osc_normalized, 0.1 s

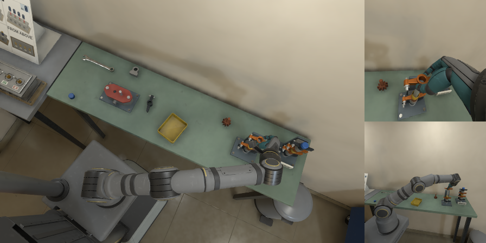R 531 -370 192, 19 43 -88, 91 -41 0, 12, tips 12 21 104, 13 54 105, 5 38 53. Base. Camera 138 -218 1084, 29 13 -95, 58 -81 6

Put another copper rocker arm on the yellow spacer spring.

[0.000, 0.002, -0.030, 0.000, 0.000, 0.000, 1.00, 0.000, 0.000, 0.000, 0.000, 0.000, 0.000, 0.000, 0.000, 0.000, 0.000, 0.000, 0.000]
